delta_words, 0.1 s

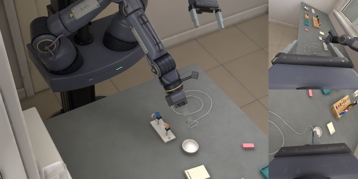R 231 1123 936, 46 75 -48, -6 -52 -85, 3. L 315 934 1250, 18 42 -89, -89 -32 -34, 110. Camera 1208, 2 72 69, 100 -3 0

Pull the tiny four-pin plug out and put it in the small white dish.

R right 20 down 13 near 5 cw 10 tipleft 2 open 1 L right 0 tipaway 0
